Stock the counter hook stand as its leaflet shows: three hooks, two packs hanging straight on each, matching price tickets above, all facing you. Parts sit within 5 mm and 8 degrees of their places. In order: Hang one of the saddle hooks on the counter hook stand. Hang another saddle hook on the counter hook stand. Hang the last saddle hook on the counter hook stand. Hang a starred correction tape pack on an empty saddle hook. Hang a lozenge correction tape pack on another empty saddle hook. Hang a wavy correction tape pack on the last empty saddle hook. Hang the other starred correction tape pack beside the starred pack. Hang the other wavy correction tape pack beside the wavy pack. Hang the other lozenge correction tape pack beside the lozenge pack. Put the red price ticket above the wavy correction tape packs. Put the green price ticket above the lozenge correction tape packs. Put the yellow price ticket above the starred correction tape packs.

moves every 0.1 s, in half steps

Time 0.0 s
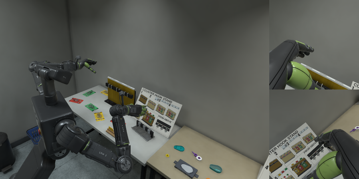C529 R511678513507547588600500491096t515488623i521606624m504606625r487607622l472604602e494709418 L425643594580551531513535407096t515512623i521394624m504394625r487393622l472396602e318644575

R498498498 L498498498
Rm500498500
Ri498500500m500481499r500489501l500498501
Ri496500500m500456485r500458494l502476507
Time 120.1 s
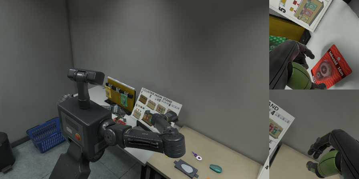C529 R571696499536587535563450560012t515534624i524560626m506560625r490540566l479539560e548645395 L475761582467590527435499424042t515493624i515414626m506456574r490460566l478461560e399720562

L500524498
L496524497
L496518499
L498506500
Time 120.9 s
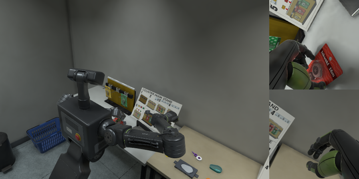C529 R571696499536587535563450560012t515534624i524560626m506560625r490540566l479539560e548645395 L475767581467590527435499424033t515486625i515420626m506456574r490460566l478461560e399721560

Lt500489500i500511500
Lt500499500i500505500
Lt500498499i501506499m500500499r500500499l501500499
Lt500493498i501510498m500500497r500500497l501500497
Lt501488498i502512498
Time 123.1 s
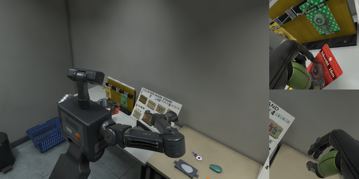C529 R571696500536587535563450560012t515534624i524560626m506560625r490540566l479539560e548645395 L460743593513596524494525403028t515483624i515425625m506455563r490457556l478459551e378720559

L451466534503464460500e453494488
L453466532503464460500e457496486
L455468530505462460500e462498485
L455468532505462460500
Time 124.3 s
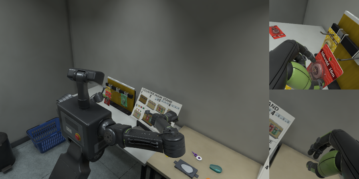C529 R571696500536587535563450560012t515534624i524560626m506560625r490540566l479539560e548645395 L443726618554559560574501433028t515483624i515425625m506455563r490457556l478459551e368724550

hold
hold
L496498497500500500500
hold
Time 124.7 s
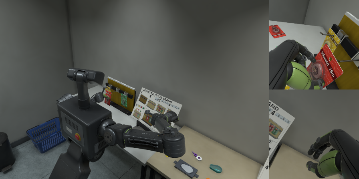C529 R571696500536587535563450560012t515534624i524560626m506560625r490540566l479539560e548645395 L443725618553559561575500434028t515483624i515425625m506455563r490457556l478459551e369725550

L500498502
L505500509500502498500
L510502514501504496500
R498498500 L509502511
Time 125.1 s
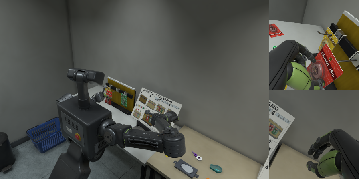C529 R571696500536587535563450560012t515534624i524560626m506560625r490540566l479539560e548645395 L445726620555558560574499433028t515483624i515425625m506455563r490457556l478459551e370725550

L505502507
L503504505
L503502505
L503500505
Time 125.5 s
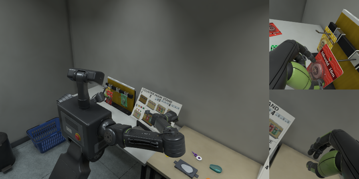C529 R571696500536587535563450560012t515534624i524560626m506560625r490540566l479539560e548644395 L446727622555558560574499433028t515483624i515425625m506455563r490457556l478459551e371725550

L503502505
L505504505
L503502505
L502500502
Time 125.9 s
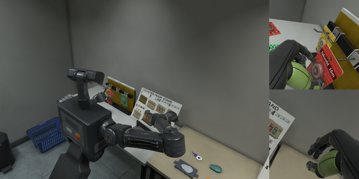C529 R571696500536587535563450560012t515534624i524560626m506560625r490540566l479539560e548644395 L447728623555558560574499433028t515483624i515425625m506455563r490457556l478459551e372726551

hold
hold
L504504503502500498500
L509510507505500495500
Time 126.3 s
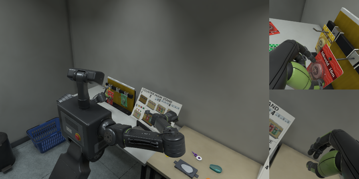C529 R571696500536587535563450560012t515534624i524560626m506560625r490540566l479539560e548644395 L448729624556557561574499433028t515483624i515425625m506455563r490457556l478459551e373726550

L514510514507500493500
L517504521509500491500
L519502523512500489500e514504502
L519502523512500489500
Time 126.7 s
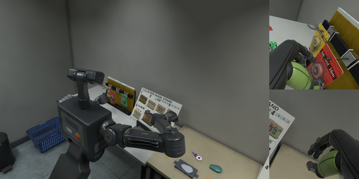C529 R571696500536587535563450560012t515534624i524560626m506560625r490540566l479539560e548644395 L453730628560548564574499433028t515483624i515425625m506455563r490457556l478459551e376728550

L517502523512500489500
L517502523512498489500
L519504523511498491500
L517504521509500491500
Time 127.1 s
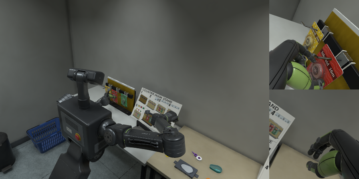C529 R571696500536587535563450560012t515534624i524560626m506560625r490540566l479539560e548644395 L458731634562538568574499433028t515483624i515425625m506455563r490457556l478459551e381729549

L509500511
L500498502502500498500
hold
L498498498
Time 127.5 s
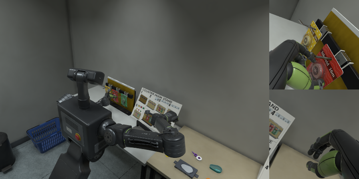C529 R571696500536587535563450560012t515534624i524560626m506560625r490540566l479539560e548645395 L458731635563536569574499433028t515483624i515425625m506455563r490457556l478459551e382730549

hold
hold
L499502504502498498500
L499506508504498499500t501490499i501510499l500499500
L499506504t500497500i500503500l500499500
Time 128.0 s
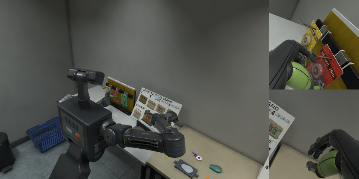C529 R571696500536587535563450560012t515534624i524560626m506560625r490540566l479539560e548644395 L459732636563534570575500433028t515483624i515425625m506455563r490457556l478459551e383730549

L498502500t500501500i500499500l500501500
Lt500503500i500497500l500501500
Lt499505500i500495500
Lt499507500i500492500m500501505r500502504l501501503
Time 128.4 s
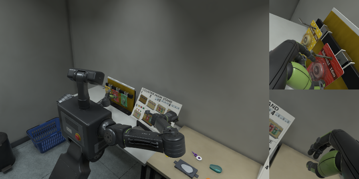C529 R571696500536587535563450560012t515534624i524560626m506560625r490540566l479539560e548644395 L459732636562534570575500433033t516486624i515422626m506455563r490457556l478459551e383731549

Lt499504500i500494500m500502507r500501504
Lm500501509r500502507l501501506
L497496495m500500506
L486496486500498498500m500499504r500500504l500501503e484498498
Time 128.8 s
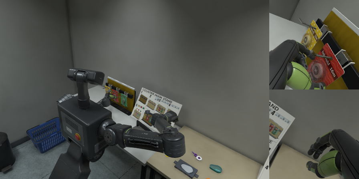C529 R571696500536587535563450560012t515534624i524560626m506560625r490540566l479539560e548644395 L459732636562534570575500433039t515490624i515416626m506457572r490459563l479461556e383731549

L475494474r500500502l500500502
L468494467r500500502l500500502
L470494468m500500501
L481494479r500500502
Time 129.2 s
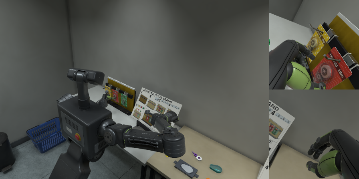C529 R571696500536587535563450560012t515534624i524560626m506560625r490540566l479539560e548645395 L453731630562534571575499434039t515490624i515416626m506456574r490459565l478461559e376731546

hold
hold
L500500500
hold
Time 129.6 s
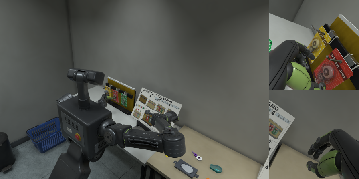C529 R571696500536587535563450560012t515534624i524560626m506560625r490540566l479539560e548644395 L452731629562534571575500434039t515490624i515416626m506456574r490459566l478461559e375731545

hold
L489498488501506508500t500502500i500497500
L484498482502510518500
L483498479502518529500e454470512
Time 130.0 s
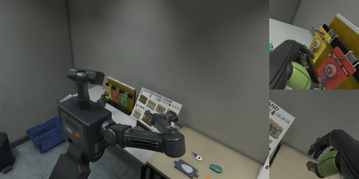C529 R571696500536587535563450560012t515534624i524560626m506560625r490540566l479539560e548644395 L450731626562539567571507430042t514492624i515414626m506456574r490459566l478461559e371729545

L484498482503524539500e445456521
L486502484504528543500
L488506486502530545500
L490506486502532545500
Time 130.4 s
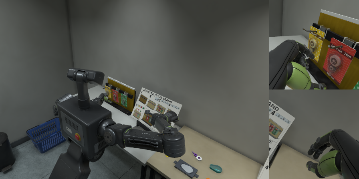C529 R571696500536587535563450560012t515534624i524560626m506560625r490540566l479539560e548644395 L447733622559559555548529417042t514492624i515413626m506456574r490459566l478461559e360719550

L492508487502532543500
L492510487502532543500
L490512486502532543500
L490512485503534541500
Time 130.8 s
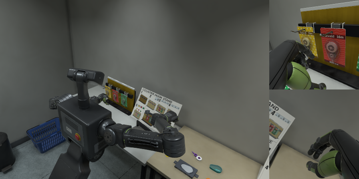C529 R571696500536587535563450560012t515534624i524560626m506560625r490540566l479539560e548644395 L445737619549576543515541410042t514492624i515413626m506456574r490459566l478461559e352708554

L488514482503534541500
L489514480503534541500
L487516478503534541500
L485518478503534541500
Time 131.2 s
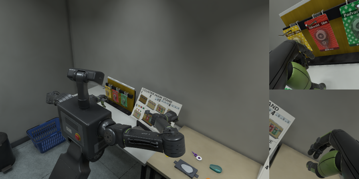C529 R571696500536587535563450560012t515534624i524560626m506560625r490540566l479539560e548644395 L441742614532589533477541412042t514492624i515413626m506456574r490459566l478461559e347697556

L485518476503536541500
L483518474503536541500
L482520471503536539500
L480520471505536539500
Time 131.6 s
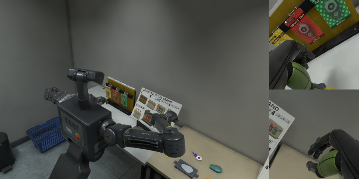C529 R571696500536587535563450560012t515534624i524560626m506560625r490540566l479539560e548644395 L437747608513595529443531424042t514492624i515413626m506456574r490459566l478461559e345689557

L478520471505538539500
L476522468505538539500
L474522466507538537500
L476524468509536536500
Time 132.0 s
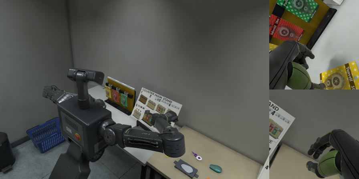C529 R571696500536587535563450560012t515534624i524560626m506560625r490540566l479539560e548644395 L431752602493594533417513445042t514492624i515413626m506456574r490459566l478461559e343685557

L479526475508534531500
L484526482507530525500
L491522489506522517500
L497510494505512509500
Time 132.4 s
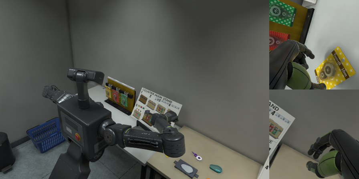C529 R571696500536587535563450560012t515534624i524560626m506560625r490540566l479539560e548644395 L428757599485591540407501463042t514492624i515413626m506456574r490459566l478461559e343684557

L498502498
hold
hold
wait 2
L500514500498500500500
